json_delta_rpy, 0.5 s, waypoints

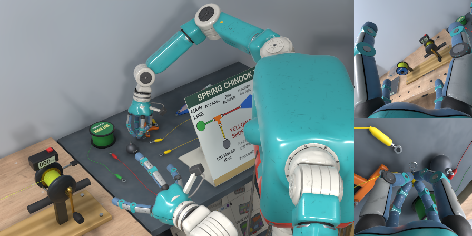R 492 -395 34, 14 29 -95, 94 28 22, 6, tips 0 -9 121, 11 0 122, 0 11 123, -11 0 122. L 394 322 431, 66 -75 -7, -74 -67 5, 126, tips 0 73 123, 73 0 123, 0 -73 123, -73 0 123. Base. Camera 278 1261 1258, 4 -82 -57, -100 -3 -3

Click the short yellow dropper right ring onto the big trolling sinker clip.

{"right": {"position": {"x": -4.3, "y": -5.2, "z": -15.7}, "rotation": {"roll": 11.0, "pitch": -6.6, "yaw": 3.3}, "grip": 0.00, "thumb": {"thumb_x": 0.0, "thumb_y": 25.7, "thumb_z": -20.8}, "index": {"index_x": -36.4, "index_y": 0.0, "index_z": -34.1}, "middle": {"middle_x": 0.0, "middle_y": -35.8, "middle_z": -34.0}, "ring": {"ring_x": 35.5, "ring_y": 0.0, "ring_z": -33.0}}, "left": {"position": {"x": 0.1, "y": -0.1, "z": -0.1}}, "base": {"forward": 0.2, "left": 0.0, "turn_left": 0.0}}
